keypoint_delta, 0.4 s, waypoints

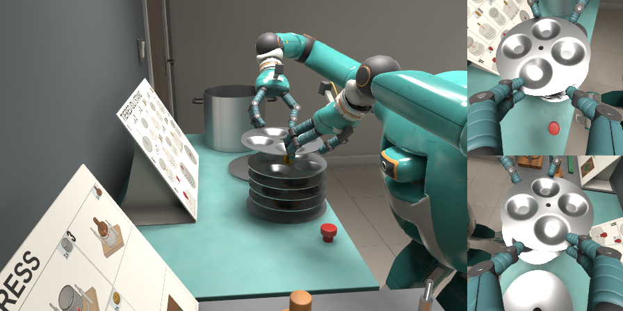R 101 288 954, 3 74 -67, -98 -13 -18, 65, tips 0 -42 145, 12 40 146, -12 41 147. L 152 293 785, -36 74 57, 91 15 38, 64, tips 0 42 146, 12 -39 146, -12 -40 146. Base. Camera 1356, -1 36 93, 100 2 0

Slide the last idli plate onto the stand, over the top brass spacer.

R515503515497499500507500499t500501501i500500500m500498500 L515503519495498499503500503t500498500i500500500m500502500
